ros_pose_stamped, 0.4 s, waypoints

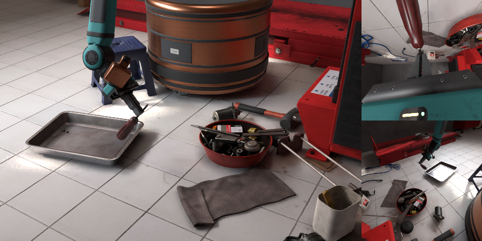R 439 725 224, -47 59 -66, -69 -71 -14, 4. Camera 559 1918 836, -19 -86 -48, -98 22 -1
pose: {position: {x: 0.4393, y: 0.7251, z: 0.2240}, orientation: {x: -0.855, y: 0.313, z: 0.354, w: 0.213}}
gripper: {position: 0.0041}

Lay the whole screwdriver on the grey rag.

pose: {position: {x: 0.3008, y: 0.8164, z: 0.1950}, orientation: {x: -0.934, y: 0.266, z: 0.201, w: 0.131}}
gripper: {position: 0.0005}
